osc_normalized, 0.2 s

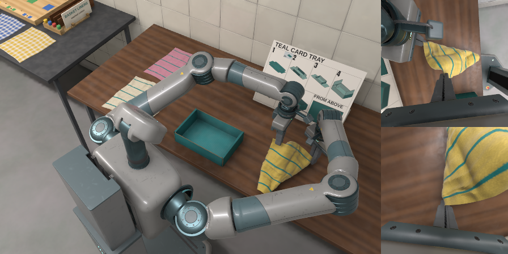R 677 -303 25, 0 0 -100, 23 97 0, 2. L 572 -189 145, -1 0 -100, -98 -20 1, 2. Base. Camera -228 -602 1257, 41 49 -77, 73 -68 -4

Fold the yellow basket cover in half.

[-0.014, -0.015, 0.064, -0.003, -0.007, -0.084, 0.93, 0.000, 0.000, 0.000, 0.000, 0.000, 0.000, 0.92, 0.000, 0.000, 0.000]
